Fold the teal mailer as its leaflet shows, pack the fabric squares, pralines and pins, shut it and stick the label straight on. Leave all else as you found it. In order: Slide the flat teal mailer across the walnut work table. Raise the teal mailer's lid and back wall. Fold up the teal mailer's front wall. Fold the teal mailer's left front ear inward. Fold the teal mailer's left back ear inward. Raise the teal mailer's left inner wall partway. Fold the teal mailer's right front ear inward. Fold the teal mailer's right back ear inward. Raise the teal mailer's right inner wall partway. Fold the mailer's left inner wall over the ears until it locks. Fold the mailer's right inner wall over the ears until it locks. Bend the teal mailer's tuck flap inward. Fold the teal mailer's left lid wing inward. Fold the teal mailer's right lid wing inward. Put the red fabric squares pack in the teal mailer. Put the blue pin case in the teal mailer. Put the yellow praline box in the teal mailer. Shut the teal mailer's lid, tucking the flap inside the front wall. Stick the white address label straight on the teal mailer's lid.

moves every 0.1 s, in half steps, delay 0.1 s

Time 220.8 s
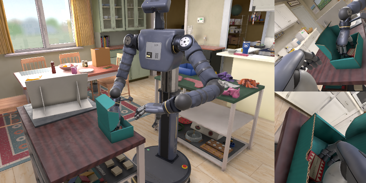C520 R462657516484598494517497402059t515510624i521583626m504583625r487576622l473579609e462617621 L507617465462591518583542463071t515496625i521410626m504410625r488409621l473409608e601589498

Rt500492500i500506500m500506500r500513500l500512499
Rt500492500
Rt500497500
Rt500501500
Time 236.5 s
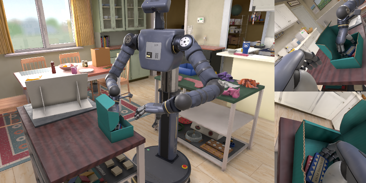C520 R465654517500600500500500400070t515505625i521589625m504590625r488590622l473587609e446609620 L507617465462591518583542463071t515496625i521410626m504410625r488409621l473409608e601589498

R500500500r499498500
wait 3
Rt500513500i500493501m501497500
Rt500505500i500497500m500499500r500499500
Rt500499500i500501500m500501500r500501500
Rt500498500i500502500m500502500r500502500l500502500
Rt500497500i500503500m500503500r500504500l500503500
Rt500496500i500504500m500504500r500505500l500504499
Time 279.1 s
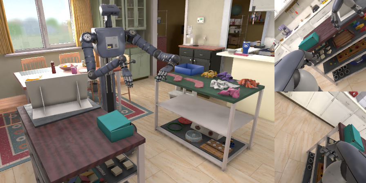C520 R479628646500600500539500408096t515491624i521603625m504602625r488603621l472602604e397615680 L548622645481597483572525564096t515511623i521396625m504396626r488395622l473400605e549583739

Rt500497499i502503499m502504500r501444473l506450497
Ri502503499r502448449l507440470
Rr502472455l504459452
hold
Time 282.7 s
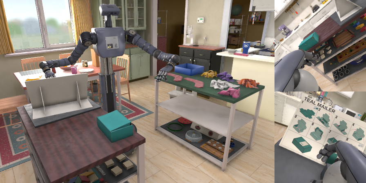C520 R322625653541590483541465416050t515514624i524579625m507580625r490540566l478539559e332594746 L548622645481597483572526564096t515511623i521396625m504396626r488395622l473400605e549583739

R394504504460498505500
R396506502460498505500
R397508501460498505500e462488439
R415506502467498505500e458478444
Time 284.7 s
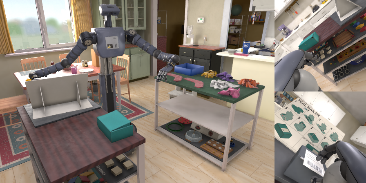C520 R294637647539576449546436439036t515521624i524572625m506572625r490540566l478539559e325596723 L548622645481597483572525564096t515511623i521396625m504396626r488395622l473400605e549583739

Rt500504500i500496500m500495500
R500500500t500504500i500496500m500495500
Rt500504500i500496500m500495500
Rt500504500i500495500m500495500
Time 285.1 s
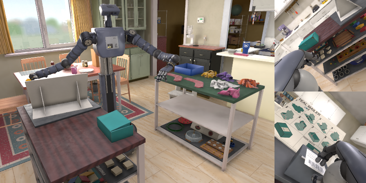C520 R294638647539577449546436439026t515525624i524567625m506566625r490540566l478539559e325597722 L548622645481597483572525564096t515511623i521396625m504396626r488395622l473400605e549583739

Rt500504500i500495500m500495500
Rt500504500i500495500m500495500
Rt500504500i500495500m500495500
Rt499504500i500495500m500495500
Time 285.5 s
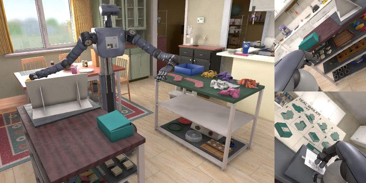C520 R294638647539577449546436439016t516530624i524561625m506560625r490540566l478539559e325597722 L548622645481597483572525564096t515511623i521396625m504396626r488395622l473400605e549583739

Rt499504500i500495500m500495500
Rt500505500i500495500m500495500
Rt500505500i500495500m500495500
Rt500505500i500495500m500499500
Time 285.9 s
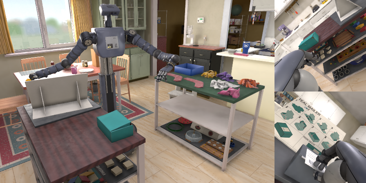C520 R294638647539577449546436439006t515534625i524555626m507554626r490540566l478539559e325597722 L548622645481597483572525564096t515511623i521396625m504396626r488395622l473400605e549583739

Rt500503499i500499500m500498499
Rt501508497i499498498m499496497r500500498l501500499
Rt501511496i499497498m499493497r500500497l501500497
Rt501512496m499493497
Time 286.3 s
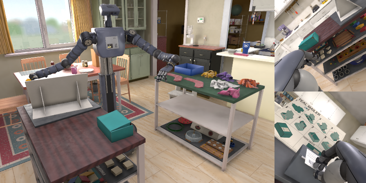C520 R294637647539577449546436439003t515535624i523552625m506554626r490540565l479539559e325597722 L548622645481597483572525564096t515511623i521396625m504396626r488395622l473400605e549583739

Rr500500497
R502492496m500492496r500500497l501501497
R503476493t501509498m500493497
R504464492t501506498i500501500m500495497r500500497
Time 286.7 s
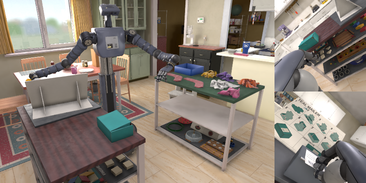C520 R294636647539576449546436439000t515537624i523550624m506552625r490540562l479540555e325597722 L548621645481597483572525564096t515511623i521396625m504396626r488395622l473400605e549583739

R508460490t500506498i499499499r500501497l500500498
R508460490t500507498i499496499m499496499
R508462490t500508498i499495499m499495499r500501498l500501498
R512454485m499495498r500501498
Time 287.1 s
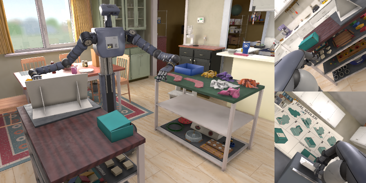C520 R296627645539577449546436439000t515539624i523551625m506551625r490541559l479540553e326596725 L548622645481597483572525564096t515511623i521396625m504396626r488395622l473400605e549583739

R517438479t501509497i499495498l500501499e496492515
R517424479t501510497m500495497l500501499e491486516
R511418488i499495498r499501499e487484513
R506436494
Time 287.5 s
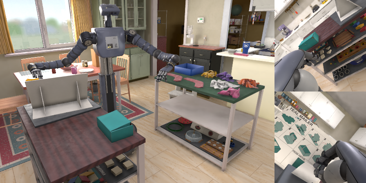C520 R299613640539577449546436439000t515539624i523550625m506550625r490542557l479541552e325594728 L548622645481597483572525564096t515511623i521396625m504396626r488395622l473400605e549583739

R502472499
hold
hold
R500500500
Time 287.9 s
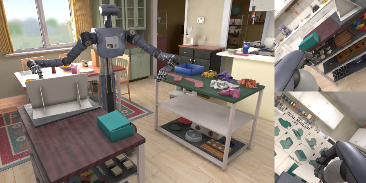C520 R299607640539577449546436439000t515539624i523551625m506550625r490542557l478542551e324593730 L548622645481597483572525564096t515511623i521396625m504396626r488395622l473400605e549583739

hold
hold
R500498500
hold
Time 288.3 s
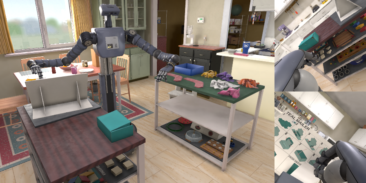C520 R299607640539577449546436439000t515539624i523551625m506550625r490542557l478542551e324593730 L548622645481597483572525564096t515511623i521396625m504396626r488395622l473400605e549583739

hold
hold
R544500512507500496500
R588500523514500493500
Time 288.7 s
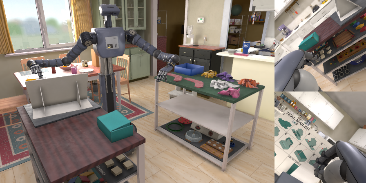C520 R300607640539577449546436438000t515539624i523551625m506550625r490542557l478542551e324593729 L548622645481597483572525564096t515511623i521396625m504396626r488395622l473400605e549583739

R605500524519502492500
R605500521519502492500e537506559
R605504514519502492500e533500553
R603504506520500494500
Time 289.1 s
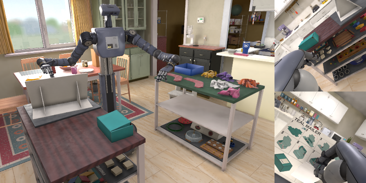C520 R323607646543581460542443429000t515539624i523551625m506550625r490542557l478542551e332596742 L548622646481597483572526564096t515511623i521396625m504396626r488395622l473400605e549583739

R602502501520498494500
R604502500520496494500
R605498499520494494500
R604496498520490494500
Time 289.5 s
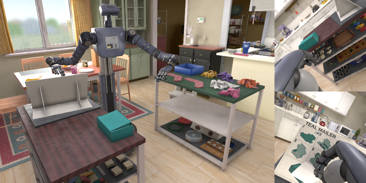C520 R347608647547584474541453422000t515539624i523551625m506550625r490542557l478542551e336595749 L548622645481597483572525564096t515511623i521396625m504396626r488395622l473400605e549583739

R602492497519486492500t500509497i498494498m499496498r500501499
R601490500519484489500
R602484501521480488500
R600482503519478489500
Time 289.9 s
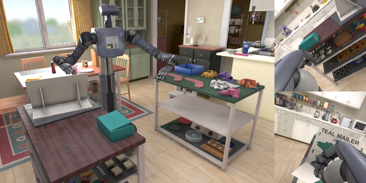C520 R370606647554584492547462420000t515539624i523550625m506550625r490543556l478542551e333594746 L548622645481597483572525564096t515511623i521396625m504396626r488395622l473400605e549583739

R602480501518480491500
R604480498517482493500
R604484490515484497500
R603488484511488502500
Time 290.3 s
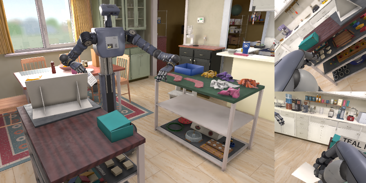C520 R393602648558580512557471423000t515539624i523550625m506550625r490543556l478542551e326594733 L548622645481597483572525564096t515511623i521396625m504396626r488395622l473400605e549583739

R601494475507494507500
R603498470505500511500
R603500467499504513500
R602504465493506514500
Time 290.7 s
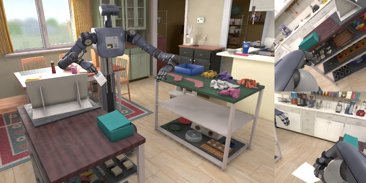C520 R416601643552583519562479424000t515539624i523550625m506550625r490543556l478542551e323595709 L548622645481597483572525564096t515511623i521396625m504396626r488395622l473400605e549583739

R602508465488510515500e565536396
R600510467481516515500e594554420
R601510475470520513500e611566457
R601510485461524510500e621572494
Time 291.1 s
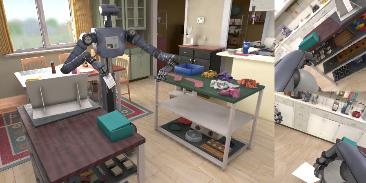C520 R437603636543590506557477421000t515539624i523550625m506550625r490543556l478542551e336602686 L548622645481597483572525564096t515511623i521396625m504396626r488395622l473400605e549583739

R590508498452526503500
R577508506448526501500
R560510515448524498500
R550508517448524494500
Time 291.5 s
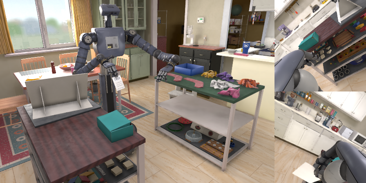C520 R456605634539586466543451424000t515539624i523550625m506550625r490543556l478542551e359616692 L548622645481597483572525564096t515511623i521396625m504396626r488395622l473400605e549583739

R541508518451524495500
R536510517453522495500e552510607
R526508514466514496500e537502574
R512504507
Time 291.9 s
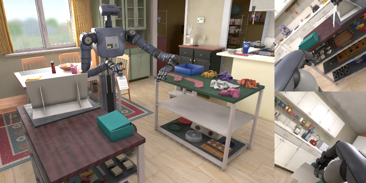C520 R464606637534567434529425440000t515539624i523550625m506550625r490543556l478542551e372621716 L548622646481597483572526564096t515511623i521396625m504396626r488395622l473400605e549583739

R499502498497502499500t499509497m500497499
hold
hold
B501500500
